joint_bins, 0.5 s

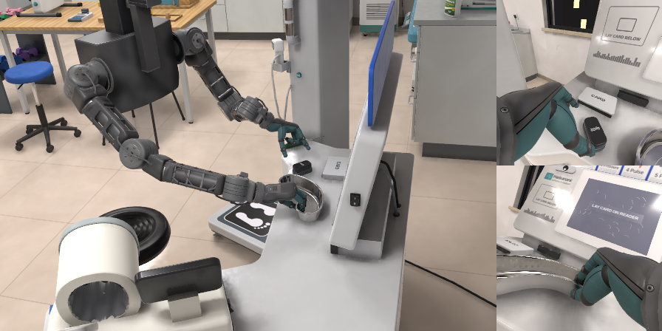R joints 50 4 -35 39 88 -31 -51, 757 3 35, 26 51 -82, 72 46 51, 3, tips 17 33 124, 22 52 126, 5 50 123, -12 49 121. L joints 12 21 -26 115 -18 -88 109, 571 227 72, 58 -21 -78, -34 -94 0, 55, tips 15 2 124, 15 -93 127, 6 -44 74, -10 -40 66. Torso joints 264. Base. Camera 1693 -1132 1039, -62 61 -50, 74 67 -9

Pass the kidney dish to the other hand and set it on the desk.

127 130 126 134 125 128 135 46 127 127 129 128 134 128 127 136 129 128 137 128 138 120 120 95 124 146 137 147 128 127 128 128 127 128 128 128 128 129 128 128 128 128 128 128
